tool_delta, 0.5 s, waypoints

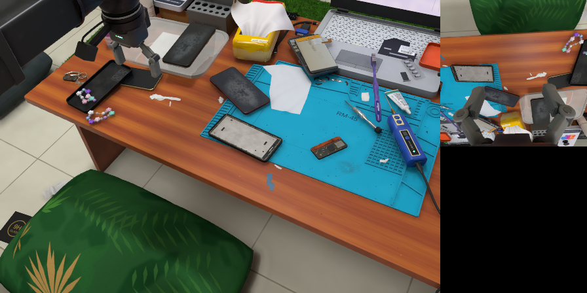R -189 501 627, 0 100 0, -85 0 52, 70. Camera 717, -6 76 65, 100 8 0

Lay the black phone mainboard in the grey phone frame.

R479461500502493509474
